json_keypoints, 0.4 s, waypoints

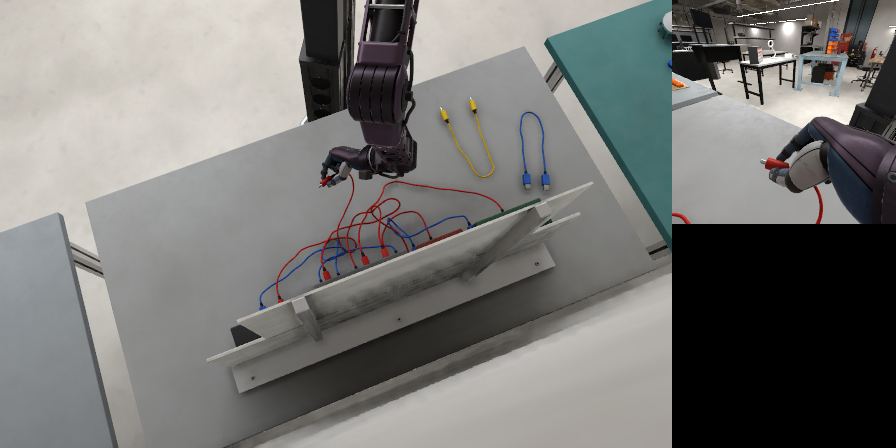R -20 -465 978, -42 -48 -77, -75 66 0, 3, tips 13 28 104, 13 49 106, 6 38 52, -8 36 47, -18 35 43. Base. Camera 101 -899 2058, -7 29 -95, 98 19 -2
{"arm": {"points": [29.7, -407.7, 1070.6, -11.6, -472.5, 977.7, -28.8, -457.4, 977.6], "thumb": [13.0, 28.0, 104.4], "index": [13.1, 48.9, 105.8], "middle": [5.7, 38.2, 52.4], "ring": [-8.1, 35.7, 47.2], "little": [-18.2, 35.0, 42.7]}, "base": [0.0, 0.0, 0.000]}

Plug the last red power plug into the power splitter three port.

{"arm": {"points": [28.5, -408.5, 1070.3, -13.7, -472.2, 977.2, -28.8, -459.0, 977.1], "thumb": [14.2, 41.0, 100.2], "index": [15.2, 35.8, 100.9], "middle": [5.7, 38.1, 52.3], "ring": [-8.1, 35.9, 47.0], "little": [-17.9, 35.0, 43.0]}, "base": [11.2, 27.9, 0.039]}
